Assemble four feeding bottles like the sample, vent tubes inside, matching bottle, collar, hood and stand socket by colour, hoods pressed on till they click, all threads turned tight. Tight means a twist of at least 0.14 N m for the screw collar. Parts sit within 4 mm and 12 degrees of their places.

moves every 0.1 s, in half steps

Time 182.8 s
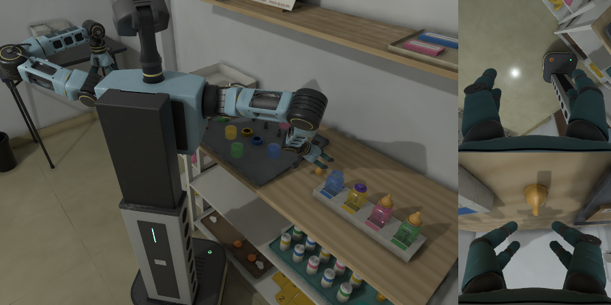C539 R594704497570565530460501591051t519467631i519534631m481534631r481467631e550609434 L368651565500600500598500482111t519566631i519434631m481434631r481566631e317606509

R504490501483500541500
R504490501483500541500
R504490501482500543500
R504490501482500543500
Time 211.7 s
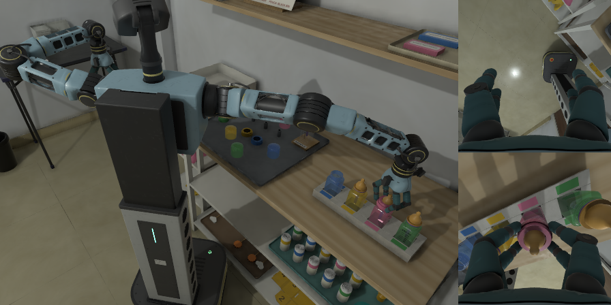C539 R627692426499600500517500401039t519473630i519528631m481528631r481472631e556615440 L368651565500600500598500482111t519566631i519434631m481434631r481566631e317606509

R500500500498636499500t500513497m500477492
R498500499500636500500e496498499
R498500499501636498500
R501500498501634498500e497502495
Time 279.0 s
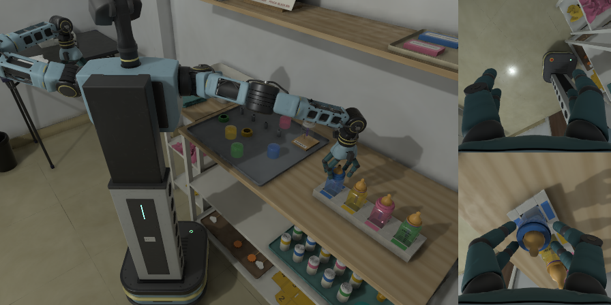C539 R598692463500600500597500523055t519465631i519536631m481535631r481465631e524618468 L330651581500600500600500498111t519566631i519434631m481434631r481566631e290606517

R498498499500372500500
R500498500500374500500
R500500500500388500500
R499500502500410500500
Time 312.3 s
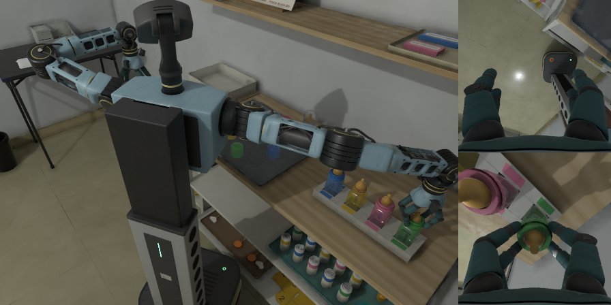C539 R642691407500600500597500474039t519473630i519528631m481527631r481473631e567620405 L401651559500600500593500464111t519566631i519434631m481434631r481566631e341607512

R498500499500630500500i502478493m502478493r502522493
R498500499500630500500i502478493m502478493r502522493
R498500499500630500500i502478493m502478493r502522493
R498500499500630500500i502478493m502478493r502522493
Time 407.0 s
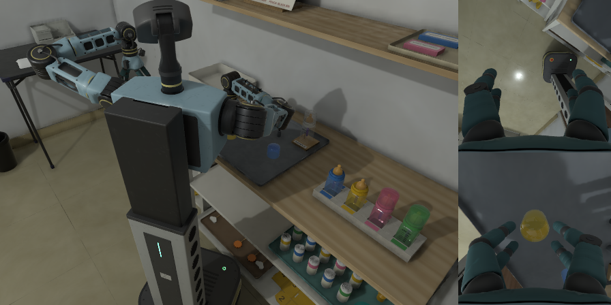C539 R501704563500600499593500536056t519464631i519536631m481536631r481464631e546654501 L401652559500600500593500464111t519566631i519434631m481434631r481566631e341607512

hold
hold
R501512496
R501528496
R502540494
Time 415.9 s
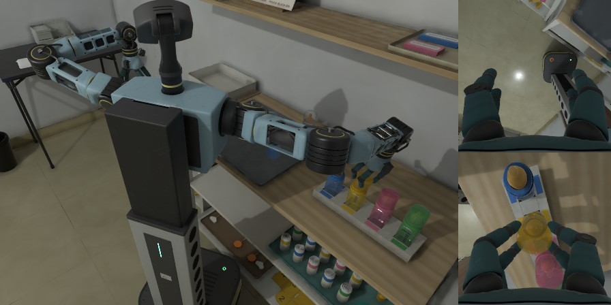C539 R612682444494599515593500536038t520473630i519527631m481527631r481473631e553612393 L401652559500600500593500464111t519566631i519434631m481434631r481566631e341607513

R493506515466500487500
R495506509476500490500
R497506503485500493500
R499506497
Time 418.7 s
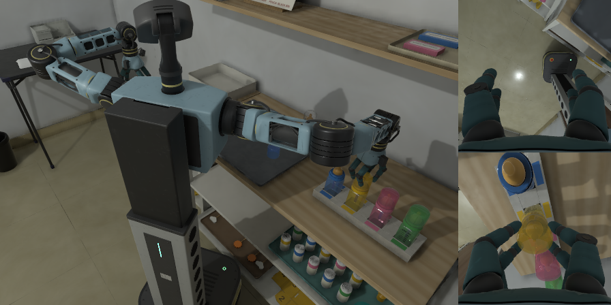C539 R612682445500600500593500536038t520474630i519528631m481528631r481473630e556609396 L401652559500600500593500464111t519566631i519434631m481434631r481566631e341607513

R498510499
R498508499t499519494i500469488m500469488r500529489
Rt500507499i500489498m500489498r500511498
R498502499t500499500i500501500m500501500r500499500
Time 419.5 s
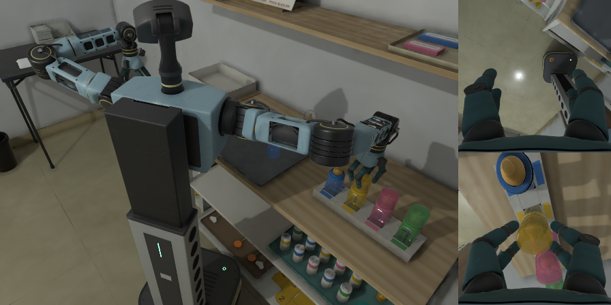C539 R612684445500600500593500536049t520468630i519533631m481533631r481468631e556609396 L401652559500600500593500464111t519566631i519434631m481434631r481566631e341607513

Ri500503500m500503500r500496500
R499496497
R499480497t499500501
R497458501
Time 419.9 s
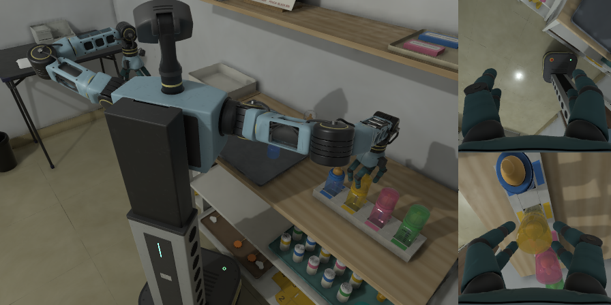C539 R612683445500600500593500536056t519464630i519536631m481536631r481464631e556609396 L401652559500600500593500464111t519566631i519434631m481434631r481566631e341607513

R487434515
R473424531
R452446556
R434478580
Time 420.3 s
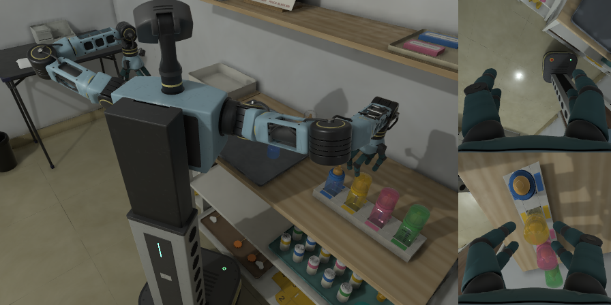C539 R609672449500600500593500536056t518464631i519536631m481536631r481464631e555607396 L401652559500600500593500464111t519566631i519434631m481434631r481566631e341607513

R423510595
R422528599
R422536599
R420540596
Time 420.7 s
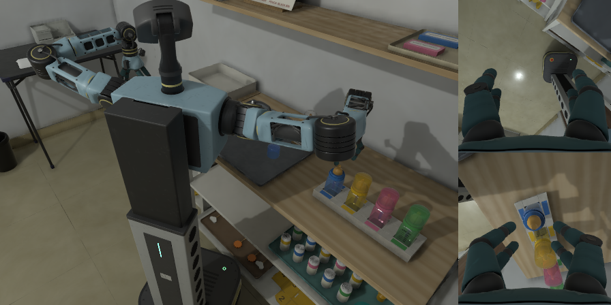C539 R596675466500600499593500536056t518464631i519536631m481536631r481464631e559607400 L401652559500600500593500464111t519566631i519434631m481434631r481566631e341607513

R420540596
R420540596e555538556
R422540597
R422538597
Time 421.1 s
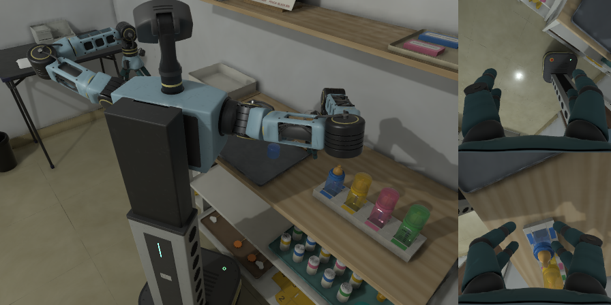C539 R582682483500600499593500536056t518464631i519536631m481536631r481464631e569613409 L401652559500600500593500464111t519566631i519434631m481434631r481566631e341607513

R420540596
R420538596
R420540596
R422538597
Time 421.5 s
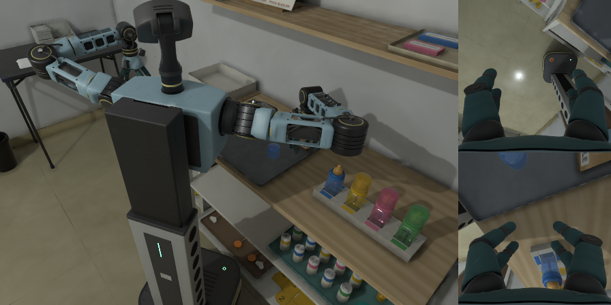C539 R571688498500600499593500536056t518464631i519536631m481536631r481464631e578624425 L401652559500600500593500464111t519566631i519434631m481434631r481566631e341607513

R421538594
R421540594
R424540591
R431542583
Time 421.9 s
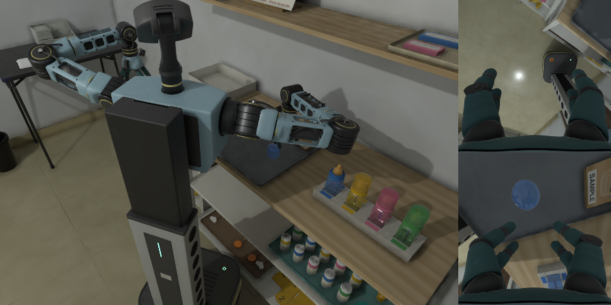C539 R556696516500600499593500536056t518464631i519536631m481536631r481464631e581638444 L401652559500600500593500464111t519566631i519434631m481434631r481566631e341607513

R445540564
R463536543
R482522522
R494510506
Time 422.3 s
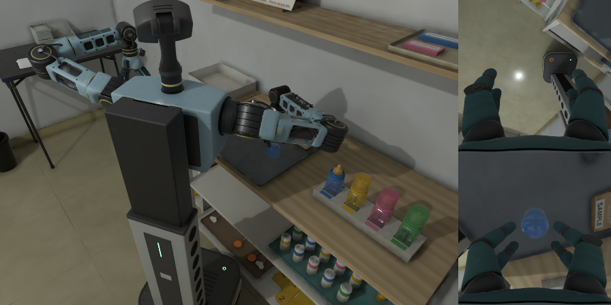C539 R548702526500600499593500536056t518464631i519536631m481536631r481464631e578645455 L401652559500600500593500464111t519566631i519434631m481434631r481566631e341607513

R500502500
hold
hold
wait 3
R501498496
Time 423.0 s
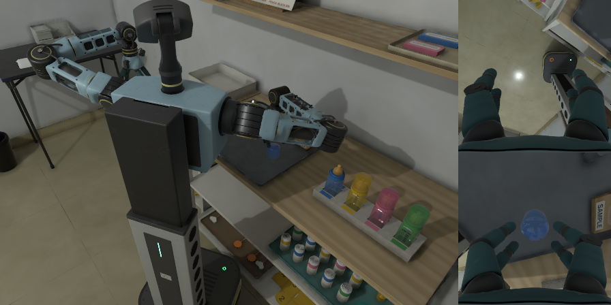C539 R548703526500600500593500536056t518464631i519536631m481536631r481464631e578646456 L401652559500600500593500464111t519566631i519434631m481434631r481566631e341607513

hold
hold
hold
R501516498e501496503
R501534498e499504502
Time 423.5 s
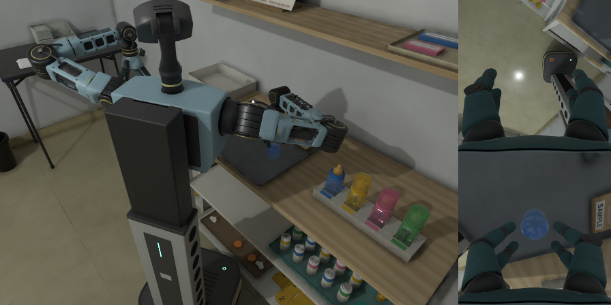C539 R549703526500600500593500536056t518464631i519536631m481536631r481464631e578645455 L401652559500600500593500464111t519566631i519434631m481434631r481566631e341607513

R501548498
R499548497
R499536497
R501520498
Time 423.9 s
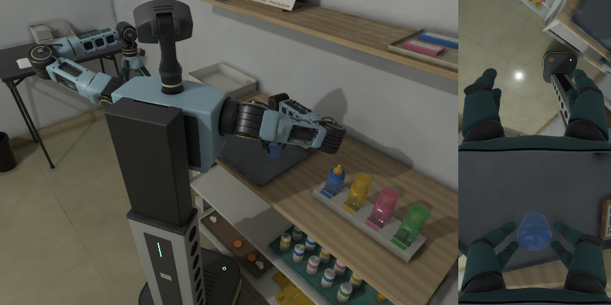C539 R549711526500600500593500536056t518464631i519536631m481536631r481464631e578647456 L401652559500600500593500464111t519566631i519434631m481434631r481566631e341607513

hold
hold
R501500498
Rt500505500i500495500m500495500r500505501
hold
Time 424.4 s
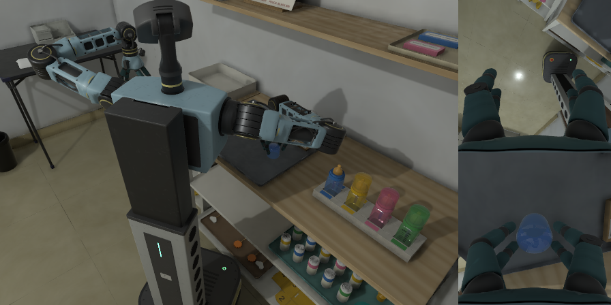C539 R549712526500600500593500536054t518465631i519535631m481535631r481465631e578648456 L401652559500600500593500464111t519566631i519434631m481434631r481566631e341607513

Rt500505500i500495500m500495500r500505500
Rt500505500i500495500m500495500r500505500
Rt500505500i500495500m500495500r500505500
Rt500502500i500495500m500495500r500505500
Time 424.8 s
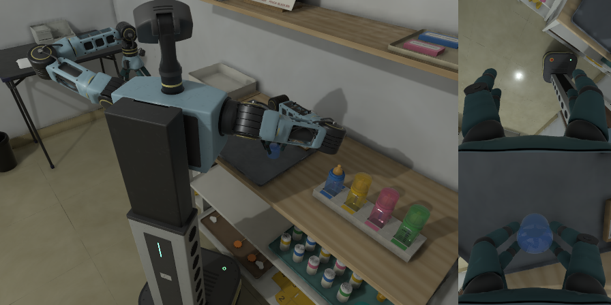C539 R549712526500600500593500536043t518471631i519530631m481530631r481471631e578648456 L401652559500600500593500464111t519566631i519434631m481434631r481566631e341607513

Rt500505499i500493499m500493499r500507499
Rt500515495i500478493m500478493r500522493
Rt500525491i500465485m500464485r500535485
R499500497t500527490i500461482m500460482r500539482
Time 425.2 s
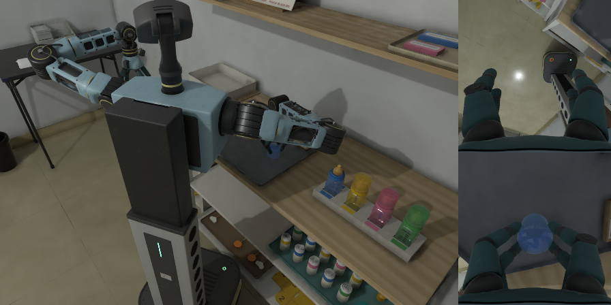C539 R549712526500600500593500536037t518474630i519527630m481527631r481474630e578648456 L401652559500600500593500464111t519566631i519434631m481434631r481566631e341607513

Rr500537482
Rt500524491r500536483
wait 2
R504480493
R511458485
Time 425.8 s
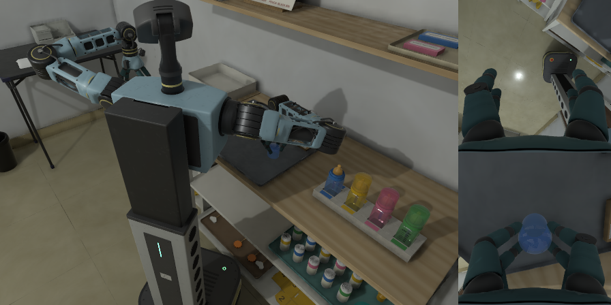C539 R549712526500600500593500536035t519475630i519526630m481526631r481475630e578647455 L401652559500600500593500464111t519566631i519434631m481434631r481566631e341607513

R529436461
R548428436
R563426415
R573428406
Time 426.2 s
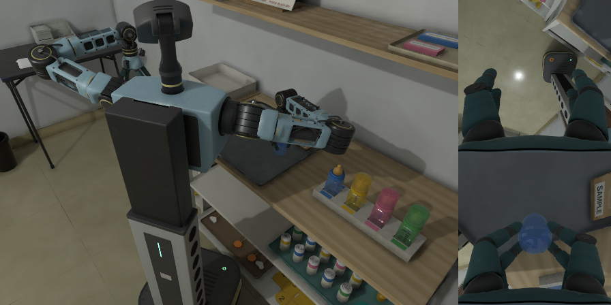C539 R556700517500600501593500536035t519475630i519526630m481526631r481475630e581639444 L401652559500600500593500464111t519566631i519434631m481434631r481566631e341607513

R576430401
R577432399
R577434399
R577434399
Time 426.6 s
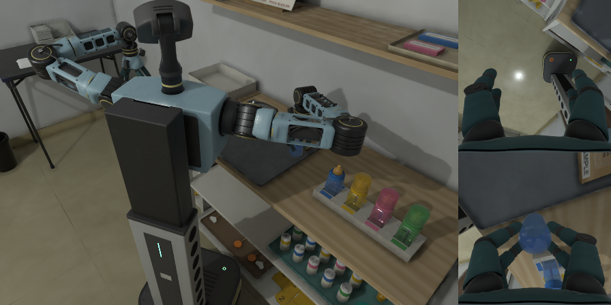C539 R569689500500600501593500536035t519475630i519526630m481526631r481475630e578624424 L401652559500600500593500464111t519566631i519434631m481434631r481566631e341607513

R580434398
R580432398e441442409
R578432397
R577434399
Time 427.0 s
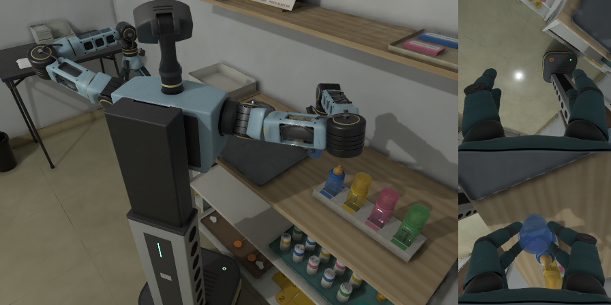C539 R582677483500600501593500536035t519475630i519526630m481526631r481475630e568612408 L401652559500600500593500464111t519566631i519434631m481434631r481566631e341607513

R577442399
R574452402
R559476420
R544500443
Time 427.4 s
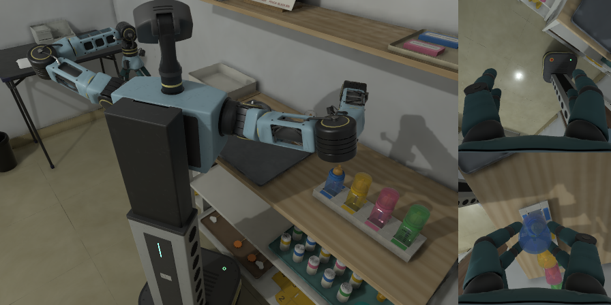C539 R594669467500600501593500536035t519475630i519526630m481526631r481475630e559608399 L401652559500600500593500464111t519566631i519434631m481434631r481566631e341607513

R523510468
hold
hold
hold
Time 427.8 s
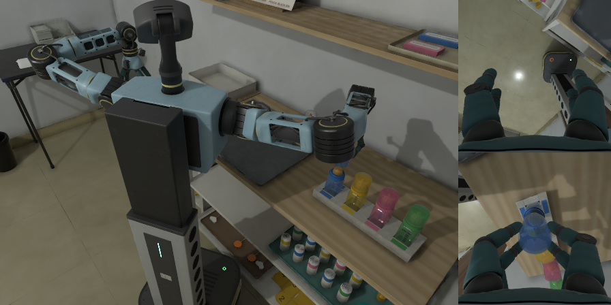C539 R597670463500600500593500536035t519475630i519526630m481526631r481475630e557607398 L401652559500600500593500464111t519566631i519434631m481434631r481566631e341607513

hold
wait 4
R501514492513500504500
R503532484526500511500
R508546475537500514500
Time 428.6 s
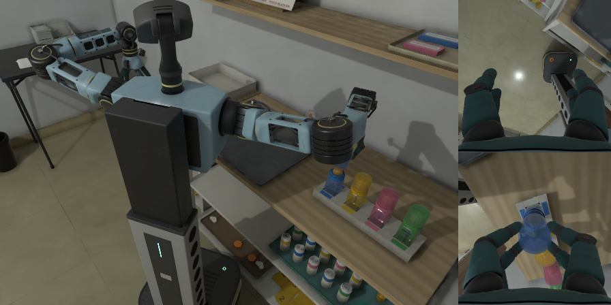C539 R598672462498600506593500536035t519475630i519526630m481526631r481475630e556608396 L401652559500600500593500464111t519566631i519434631m481434631r481566631e341607513

R508550475539500515500
R507542479530500510500
R504530489519500506500
R500516494
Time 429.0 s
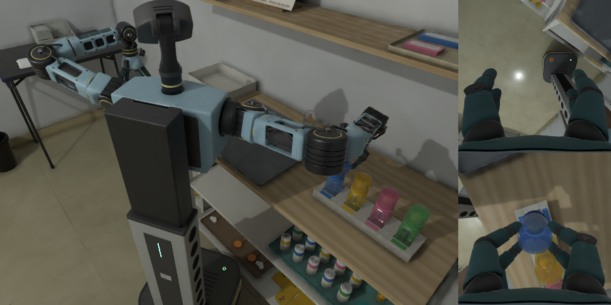C539 R599680459491596525593500536036t519474630i519527631m481527631r481475631e552612392 L401651558500600500593500464111t519566631i519434631m481434631r481566631e341607513

R498508499
R497502503
R496500507
R495500509
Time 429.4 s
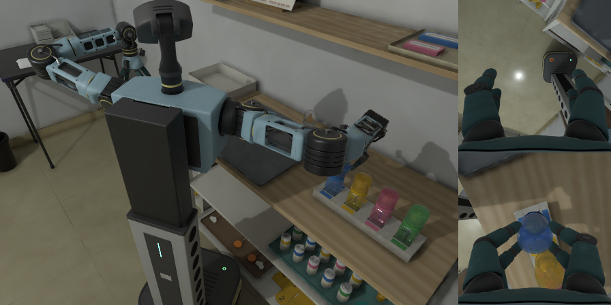C539 R599681460490596526593500536038t519474630i519527631m481528631r481474631e552612392 L401652559500600500593500464111t519566631i519434631m481434631r481566631e341607513

R494500511
R495500509498500499500
R496500507494500498500t499524492i501462482m501461481r501537482
R495502509483500493500
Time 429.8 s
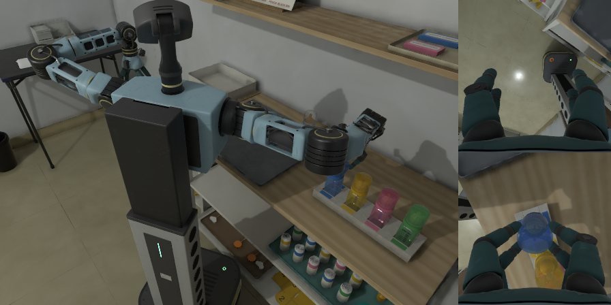C539 R598681461490596525593500536038t519473630i519528631m481528631r481474631e553612393 L401652559500600500593500464111t519566631i519434631m481434631r481566631e341607513

R494504513472500489500
R493506515464500486500
R493506515466500487500e536494533
R495506509474500489500
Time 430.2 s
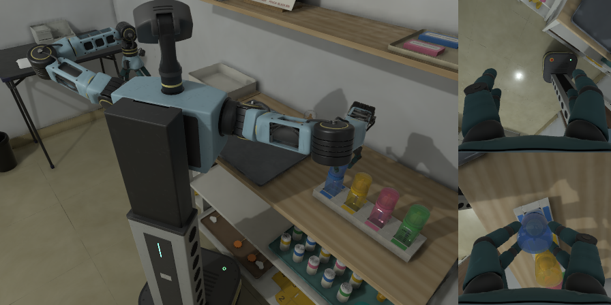C539 R597682463497600507593500536038t519473630i519527631m481528631r481473631e558609398 L401652559500600500593500464111t519566631i519434631m481434631r481566631e341607513

R499506504485500493500
R499506496
R499506496
R499506496500500500500
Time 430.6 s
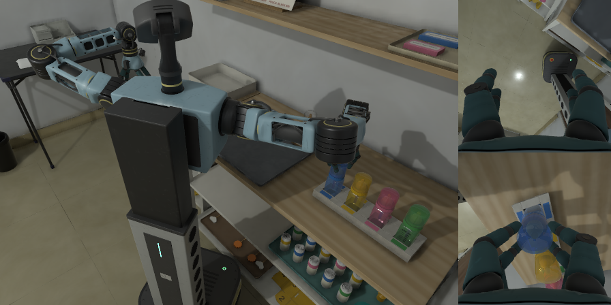C539 R597683463500600500593500536038t519473630i519527631m481528631r481473631e560609399 L401652559500600500593500464111t519566631i519434631m481434631r481566631e341607513

hold
hold
R498510499i501462482m501461481r501538482
R498516499
R498526499i501462482m501461481r501538482
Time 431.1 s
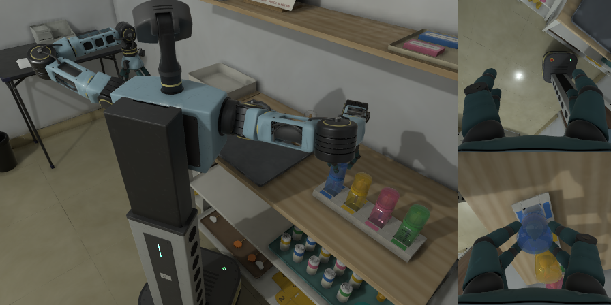C539 R597683463501600500593499536038t519473630i519527631m481528631r481473631e560609399 L401652559500600500593500464111t519566631i519434631m481434631r481566631e341607513

R501532498i501462482m501461481r501538482
R501534498t500526490m500462482
hold
hold
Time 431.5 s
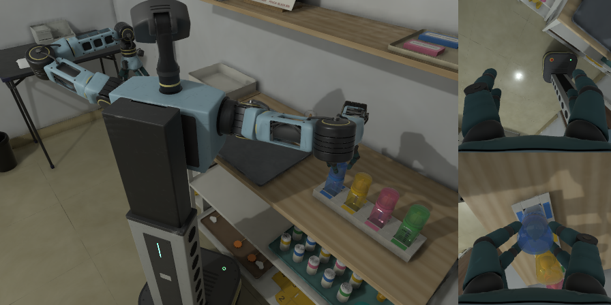C539 R597684463502600500593498536038t520474629i519528630m481529630r481474630e560609400 L400652559500600500593500464111t519566631i519434631m481434631r481566631e341607513

R503528499
R503518499
R502506501
R502496501
R502490501
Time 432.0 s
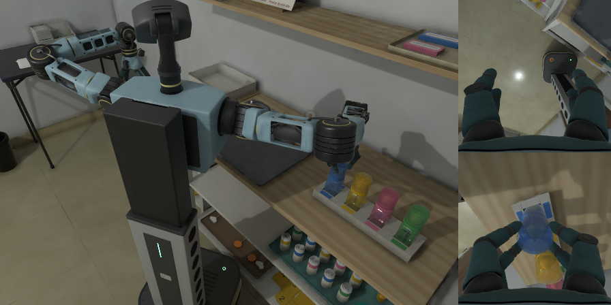C539 R597684463501600500593499536038t520474629i519528630m481529630r481474630e560609399 L401652559500600500593500464111t519566631i519434631m481434631r481566631e341607513

R500488500
R498486499
hold
hold
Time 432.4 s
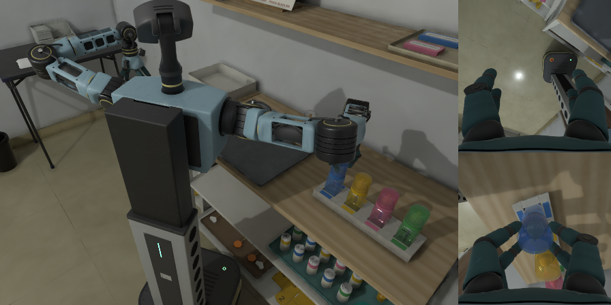C539 R597682463500600500593500536038t520474629i519528630m481529630r481474630e559609399 L401652559500600500593500464111t519566631i519434631m481434631r481566631e341607513

hold
hold
R498504499
R498508499
R498510499
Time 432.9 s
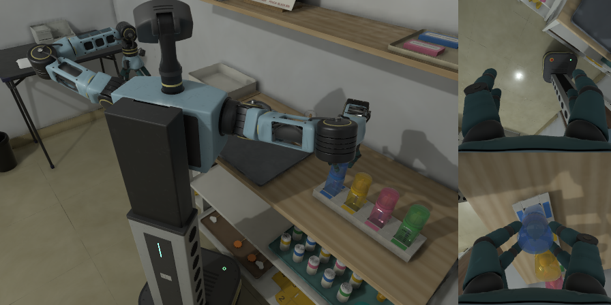C539 R597682463500600500593500536038t520474629i519528630m481529630r481474630e559609399 L401652559500600500593500464111t519566631i519434631m481434631r481566631e341607513

R498508499t499518494i500469489m500469489r500529489
R498506499t500506499i500489498m500489498r500510498
Rt500499500i500501500m500501500r500499500
Rt500497500i500503500m500503500r500497500
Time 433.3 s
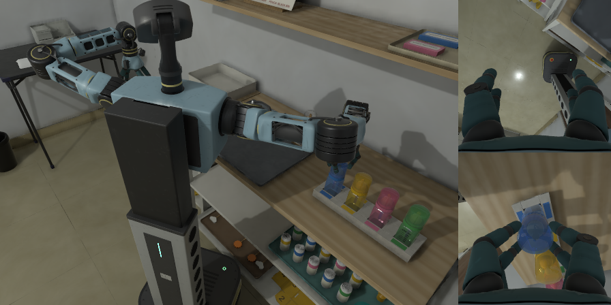C539 R597683463500600500593500536041t520473630i519530631m481530631r481473631e560609399 L401652559500600500593500464111t519566631i519434631m481434631r481566631e341607513

Rt500496500i500505500m500505500r500496500
Rt499492500i500507500m500507500r500492500
Rt499493501r500491500
Ri500503500m500503500r500494500
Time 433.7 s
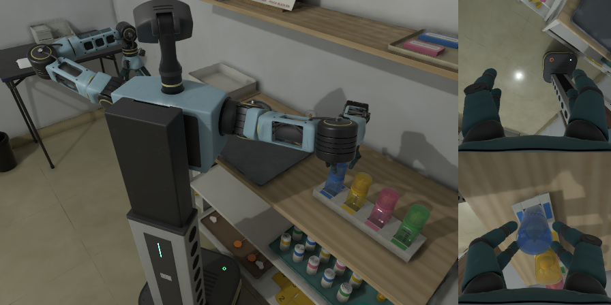C539 R597684463500600500593500536054t519466630i519536631m481536631r481466631e560609399 L401652559500600500593500464111t519566631i519434631m481434631r481566631e341607513

R499496497r500498500
R499480497m500499500
R498458499
R492430504
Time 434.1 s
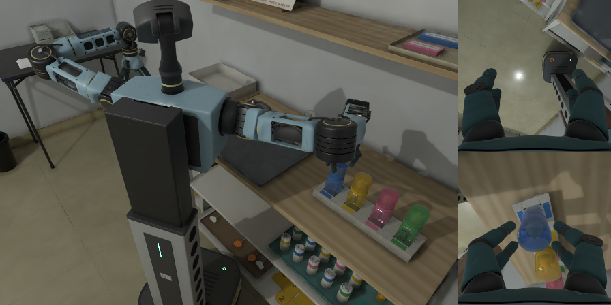C539 R597681463500600500593500536057t519464631i519537631m481536631r481464631e559608399 L401652559500600500593500464111t519566631i519434631m481434631r481566631e341607513

R479412512
R455416529
R430430547e508506507
R414456558
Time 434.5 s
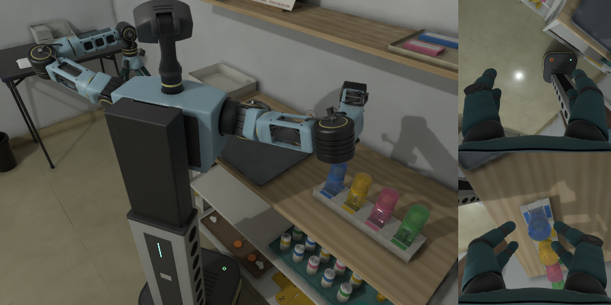C539 R591667467500600500593499536057t519464631i519537631m481536631r481464631e558608398 L401652559500600500593500464111t519566631i519434631m481434631r481566631e341607513

R413478562
R429498551
R449510534
R471512518
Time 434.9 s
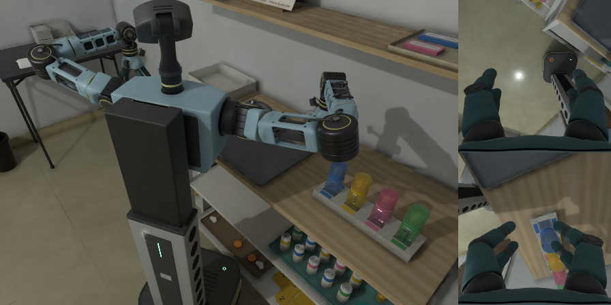C539 R579665477501600500593500536057t519464631i519537631m481536631r481464631e562609402 L401652559500600500593500464111t519566631i519434631m481434631r481566631e341607513

hold
hold
hold
hold
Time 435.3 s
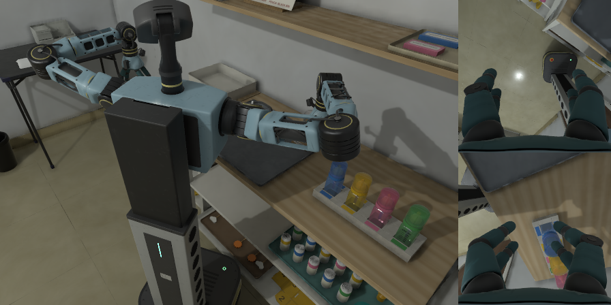C539 R577666478500600500593500536057t519464631i519537631m481536631r481464631e563609403 L401652559500600500593500464111t519566631i519434631m481434631r481566631e341607513

hold
hold
hold
hold
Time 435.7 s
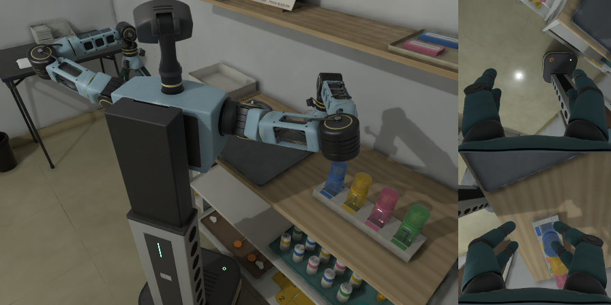C539 R577666478500600500593500536057t519464631i519537631m481536631r481464631e563609403 L401652559500600500593500464111t519566631i519434631m481434631r481566631e341607513

hold
hold
hold
hold
